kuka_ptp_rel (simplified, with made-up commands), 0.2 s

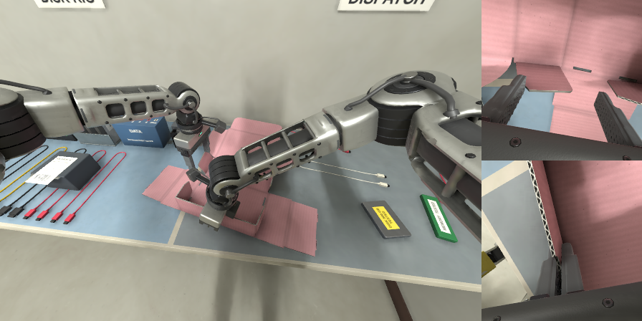R joints 92 6 -116 104 -102 54 33, 345 67 35, 8 20 -98, 94 -35 1, 3. L joints 89 27 -101 78 -89 77 -61, 527 133 92, 4 -1 -100, -93 37 -4, 83. Torso joints 458. Base. Head 0 45. Camera 120 -1 484, 71 0 -70, 0 -100 0

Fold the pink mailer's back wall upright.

R: PTP_REL {A1 -0.02, A2 0.02, A3 0.01, A4 -0.08, A5 0.07, A6 -0.02, A7 -0.12}
R: GRIP(0.0)
L: PTP_REL {A1 0.79, A2 3.11, A3 -0.15, A4 5.79, A5 -0.51, A6 0.19, A7 2.70}
L: GRIP(74.7)
